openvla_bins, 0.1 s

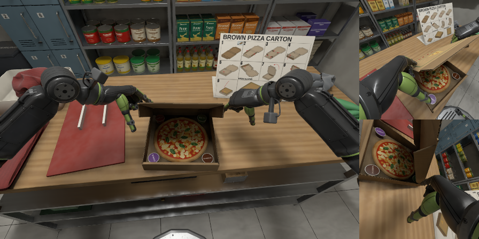R 209 -11 607, 11 53 84, -85 -38 36, 71, tips 15 -12 123, 15 104 124, 6 43 74, -10 40 66, -21 39 60. L -117 -16 522, 51 70 50, -33 69 -64, 73, tips 15 12 123, 15 -108 123, 6 -44 74, -10 -40 66, -22 -39 59. Base. Head 0 49. Camera 577, 0 -66 -75

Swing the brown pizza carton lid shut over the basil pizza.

132 119 132 121 136 136 188 128 128 128 128 128 128 128 128 128 128 128 128 128 128 128 129 134 127 129 125 133 193 128 128 128 128 128 128 128 128 128 128 128 128 128 128 128 128 128 128 128 128
